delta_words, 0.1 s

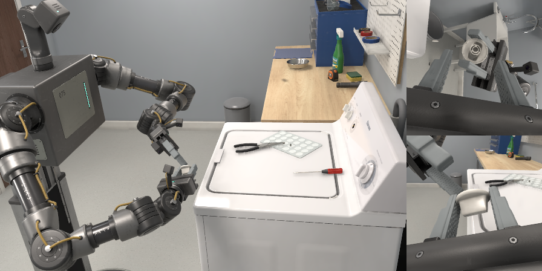R -108 643 1091, 28 -2 96, 92 -27 -28, 39. L -134 623 1128, 53 34 -78, -27 -80 -53, 57. Camera 775, -4 43 90, 100 9 0

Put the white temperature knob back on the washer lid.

R right 0 close 10 L right 6 down 4 near 9 tipnear 2 cw 1 close 3
